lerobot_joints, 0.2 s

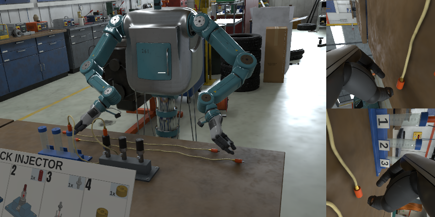R joints 50 15 -78 76 -7 -91 46, 538 -194 56, 7 -71 -70, 100 7 4, 14, tips 16 26 124, 15 67 125, 6 43 74. L joints 31 54 -54 89 -6 -69 42, 484 501 53, -3 72 -69, -100 -7 -3, 13, tips 15 -27 124, 15 -67 126, 7 -44 74. Torso joints 392. Base. Camera 1588 763 630, -84 -42 -34, -43 90 -5
{"right_j1.pos": 50.1, "right_j2.pos": 15.4, "right_j3.pos": -77.6, "right_j4.pos": 75.5, "right_j5.pos": -7.4, "right_j6.pos": -90.9, "right_j7.pos": 45.7, "right_grip.pos": 14, "right_thumb_x.pos": 15.5, "right_thumb_y.pos": 26.4, "right_thumb_z.pos": 124.4, "right_index_x.pos": 15.5, "right_index_y.pos": 66.8, "right_index_z.pos": 125.3, "right_middle_x.pos": 6.4, "right_middle_y.pos": 43.3, "right_middle_z.pos": 74.0, "left_j1.pos": 30.7, "left_j2.pos": 53.5, "left_j3.pos": -54.3, "left_j4.pos": 88.6, "left_j5.pos": -5.8, "left_j6.pos": -68.6, "left_j7.pos": 41.8, "left_grip.pos": 14, "left_thumb_x.pos": 15.3, "left_thumb_y.pos": -26.8, "left_thumb_z.pos": 124.4, "left_index_x.pos": 15.3, "left_index_y.pos": -66.8, "left_index_z.pos": 125.5, "left_middle_x.pos": 6.6, "left_middle_y.pos": -43.6, "left_middle_z.pos": 74.1, "t1.pos": 392.4, "forward.pos": 0.0, "left.pos": 0.0, "turn_left.pos": 0.0}

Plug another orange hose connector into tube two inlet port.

{"right_j1.pos": 50.2, "right_j2.pos": 15.7, "right_j3.pos": -78.1, "right_j4.pos": 75.4, "right_j5.pos": -7.1, "right_j6.pos": -90.5, "right_j7.pos": 46.2, "right_grip.pos": 15, "right_thumb_x.pos": 15.4, "right_thumb_y.pos": 26.5, "right_thumb_z.pos": 124.4, "right_index_x.pos": 15.2, "right_index_y.pos": 67.4, "right_index_z.pos": 125.1, "right_middle_x.pos": 6.3, "right_middle_y.pos": 43.3, "right_middle_z.pos": 73.9, "left_j1.pos": 30.6, "left_j2.pos": 53.5, "left_j3.pos": -54.3, "left_j4.pos": 88.1, "left_j5.pos": -5.9, "left_j6.pos": -68.1, "left_j7.pos": 42.0, "left_grip.pos": 13, "left_thumb_x.pos": 15.6, "left_thumb_y.pos": -26.3, "left_thumb_z.pos": 124.9, "left_index_x.pos": 15.2, "left_index_y.pos": -66.5, "left_index_z.pos": 125.5, "left_middle_x.pos": 6.6, "left_middle_y.pos": -43.2, "left_middle_z.pos": 73.9, "t1.pos": 392.1, "forward.pos": 0.0, "left.pos": 0.2, "turn_left.pos": 0.0}
